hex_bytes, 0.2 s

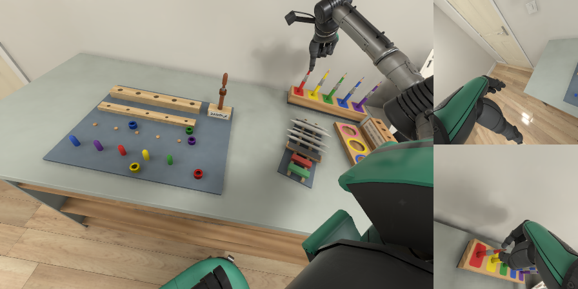R 388 252 631, 26 96 -7, 47 -6 88, 1, tips 15 37 125, 16 60 126, 7 45 63, -11 43 56, -22 42 51. L -451 -83 95, 0 100 0, 76 0 -65, 96, tips 15 12 123, 21 -106 124, 4 -106 125, -13 -107 122, -28 -104 102. Base. Head -32 39. Camera 1207, 9 76 64, 99 -12 0

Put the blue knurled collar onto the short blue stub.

7778235EF800800800D4C7FF77A8007F987D7F28007FA8298027F18378037F8814800800800800800800000800800800800800800800800800800800800800800800800800800800800
